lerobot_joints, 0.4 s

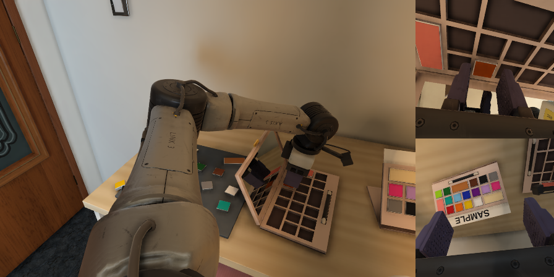R joints 111 22 -92 90 -70 96 -110, 515 -51 1088, 0 0 -100, 0 100 0, 94. L joints 90 33 -104 88 -95 82 -36, 580 199 825, 1 14 -99, -100 3 0, 37. Torso joints 468. Base. Camera 11 182 1290, 76 36 -54, 41 -91 -3
{"right_j1.pos": 111.3, "right_j2.pos": 21.7, "right_j3.pos": -91.5, "right_j4.pos": 90.5, "right_j5.pos": -70.1, "right_j6.pos": 96.1, "right_j7.pos": -110.4, "right_grip.pos": 100, "left_j1.pos": 89.7, "left_j2.pos": 33.1, "left_j3.pos": -104.2, "left_j4.pos": 87.6, "left_j5.pos": -94.6, "left_j6.pos": 82.0, "left_j7.pos": -36.3, "left_grip.pos": 39, "t1.pos": 468.2, "forward.pos": 0.0, "left.pos": 0.0, "turn_left.pos": 0.0}

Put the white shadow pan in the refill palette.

{"right_j1.pos": 111.3, "right_j2.pos": 21.7, "right_j3.pos": -91.5, "right_j4.pos": 90.5, "right_j5.pos": -70.1, "right_j6.pos": 96.1, "right_j7.pos": -110.4, "right_grip.pos": 100, "left_j1.pos": 94.8, "left_j2.pos": 32.4, "left_j3.pos": -100.0, "left_j4.pos": 87.2, "left_j5.pos": -87.4, "left_j6.pos": 89.4, "left_j7.pos": -16.1, "left_grip.pos": 50, "t1.pos": 468.2, "forward.pos": -0.1, "left.pos": 0.0, "turn_left.pos": 0.0}
